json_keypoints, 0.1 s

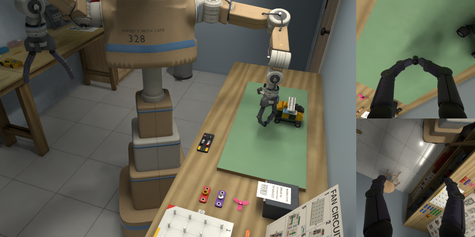R 403 -369 435, 0 0 -100, 0 100 0, 126, tips 0 -74 146, 0 74 147. L 320 489 99, 1 0 -100, -28 96 0, 10, tips 0 13 146, 0 -13 146. Base. Camera 1369 -84 892, -81 13 -57, 16 99 0
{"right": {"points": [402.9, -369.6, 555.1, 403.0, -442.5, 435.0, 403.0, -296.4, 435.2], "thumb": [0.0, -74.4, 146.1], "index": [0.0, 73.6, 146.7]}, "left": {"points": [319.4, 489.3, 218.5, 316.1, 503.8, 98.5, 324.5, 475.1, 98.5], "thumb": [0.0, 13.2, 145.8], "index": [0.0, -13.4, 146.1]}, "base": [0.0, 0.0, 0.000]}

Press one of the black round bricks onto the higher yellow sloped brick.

{"right": {"points": [402.6, -369.7, 555.1, 402.9, -442.5, 435.0, 402.9, -296.4, 435.3]}, "left": {"points": [303.4, 512.0, 263.1, 298.8, 520.8, 143.1, 308.4, 503.3, 143.1], "thumb": [0.0, 0.4, 140.6], "index": [0.0, 5.4, 137.7]}}
